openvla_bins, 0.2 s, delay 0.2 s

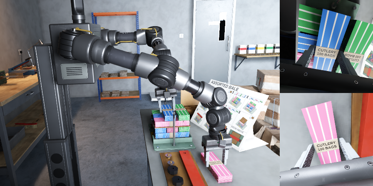R 320 295 959, 4 96 27, -99 7 -11, 67. L 150 89 1242, 12 96 27, 99 -13 2, 62. Base. Camera 583, -3 -96 -27

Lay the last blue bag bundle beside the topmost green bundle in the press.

128 128 128 128 128 128 155 129 127 128 129 129 125 143 128 128 128
